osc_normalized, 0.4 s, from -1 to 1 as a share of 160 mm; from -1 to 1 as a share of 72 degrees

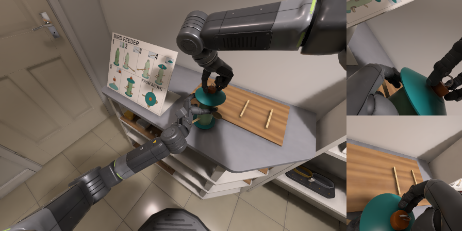R 552 -130 197, 0 0 -100, 34 -94 0, 39, tips 12 20 124, 24 74 125, 7 74 125, -10 41 59, -22 41 53. L 551 -120 127, 44 -90 -5, -90 -44 0, 84, tips 15 4 124, 24 -95 126, 7 -95 125, -10 -41 60, -22 -41 53. Base. Camera 143 2 506, 66 2 -75, 3 -100 0

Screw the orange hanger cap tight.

[-0.006, -0.003, 0.137, 0.000, 0.000, 0.000, 0.17, 0.000, 0.000, 0.000, 0.000, 0.000, 0.000, 0.000, 0.000, 0.000, 0.000, 0.001, 0.014, 0.000, -0.003, 0.017, -0.052, 0.107, -0.002, 0.000, 0.000, 0.000, -0.77, 0.002, -0.007, 0.000, 0.000, -0.006, -0.006, 0.000, 0.000, 0.000, 0.001, 0.000, 0.008, 0.000, 0.004, 0.015, 0.000, 0.000, 0.000]
